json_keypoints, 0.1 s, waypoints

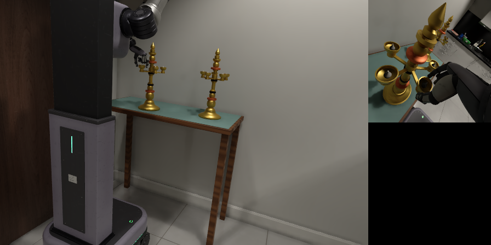R 371 27 1023, 28 4 -96, 16 -99 0, 30, tips 13 10 104, 13 68 105, 6 37 59, -8 35 53. Base. Camera -870 -750 1089, 90 35 -25, 39 -92 10
{"arm": {"points": [337.7, 21.4, 1137.6, 367.4, 51.4, 1022.6, 375.2, 2.2, 1022.5], "thumb": [12.6, 10.2, 104.3], "index": [12.7, 68.2, 105.4], "middle": [5.6, 37.1, 59.4], "ring": [-8.4, 34.7, 52.7]}, "base": [0.0, 0.0, 0.000]}

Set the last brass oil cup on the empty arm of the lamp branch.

{"arm": {"points": [300.4, 23.4, 1183.5, 328.3, 57.4, 1067.9, 337.5, -1.4, 1068.2], "thumb": [12.6, 3.2, 104.3], "index": [12.7, 75.2, 105.4], "middle": [5.5, 36.3, 62.5], "ring": [-8.4, 33.5, 55.5]}, "base": [0.6, 0.0, 0.000]}
